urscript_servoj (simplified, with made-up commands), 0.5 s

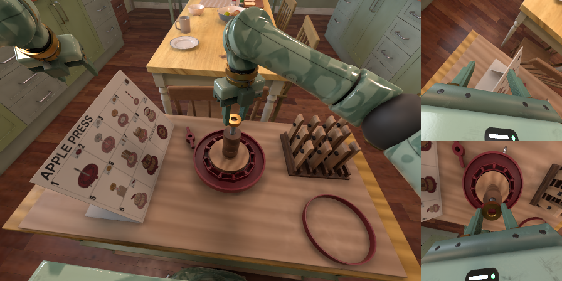R joints 88 9 -71 81 125 -131 86, 517 -14 254, -1 1 -100, 50 -87 -1, 40. L joints 95 70 -74 109 93 -103 94, 557 424 334, 52 24 -82, 43 -90 1, 72. Torso joints 289. Base. Head 7 52. Camera 161 9 598, 62 7 -78, 12 -99 0
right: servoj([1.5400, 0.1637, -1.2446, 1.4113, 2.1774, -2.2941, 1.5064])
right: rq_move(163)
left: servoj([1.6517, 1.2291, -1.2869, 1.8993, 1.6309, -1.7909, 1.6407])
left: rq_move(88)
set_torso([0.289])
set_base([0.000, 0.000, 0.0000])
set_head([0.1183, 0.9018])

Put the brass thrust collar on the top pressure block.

right: servoj([1.4600, 0.1541, -1.2121, 1.3963, 2.0876, -2.2903, 1.4702])
right: rq_move(186)
left: servoj([1.6507, 1.2278, -1.2872, 1.8969, 1.6299, -1.7895, 1.6393])
set_base([0.000, 0.000, -0.0002])
